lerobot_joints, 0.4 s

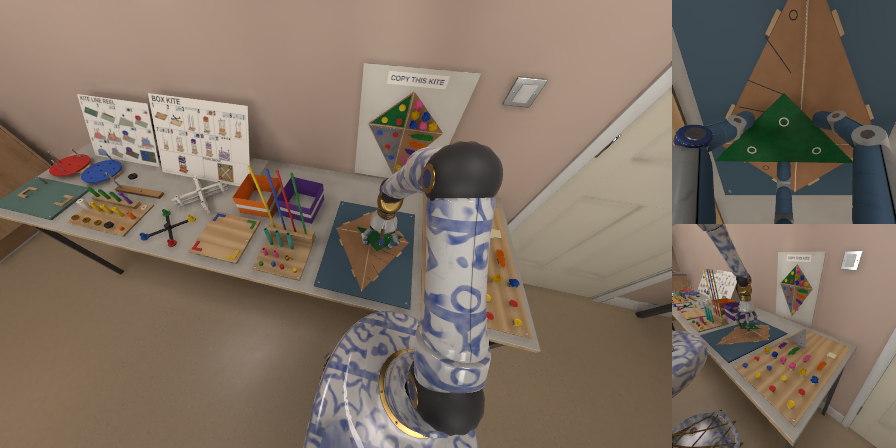R joints -16 37 1 107 0 37 -44, 492 130 820, -1 0 -100, 49 87 0, 74, tips 0 -45 146, 39 23 147, -39 22 147. Torso joints 504. Base. Camera 12 170 1519, 58 15 -80, 25 -97 0
{"j1.pos": -16.0, "j2.pos": 37.1, "j3.pos": 0.8, "j4.pos": 106.7, "j5.pos": -0.5, "j6.pos": 36.6, "j7.pos": -43.8, "grip.pos": 52, "thumb_x.pos": 0.0, "thumb_y.pos": -45.5, "thumb_z.pos": 146.4, "index_x.pos": 38.8, "index_y.pos": 22.5, "index_z.pos": 146.5, "middle_x.pos": -38.5, "middle_y.pos": 22.0, "middle_z.pos": 146.6, "t1.pos": 503.5, "forward.pos": 0.0, "left.pos": 0.0, "turn_left.pos": 0.0}

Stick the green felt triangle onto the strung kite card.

{"j1.pos": -13.5, "j2.pos": 47.2, "j3.pos": 8.5, "j4.pos": 87.3, "j5.pos": -8.0, "j6.pos": 46.0, "j7.pos": -65.0, "grip.pos": 41, "thumb_x.pos": 0.0, "thumb_y.pos": -43.2, "thumb_z.pos": 146.8, "index_x.pos": 36.2, "index_y.pos": 20.8, "index_z.pos": 146.3, "middle_x.pos": -35.7, "middle_y.pos": 20.3, "middle_z.pos": 146.4, "t1.pos": 503.5, "forward.pos": 0.1, "left.pos": 0.2, "turn_left.pos": 0.0}
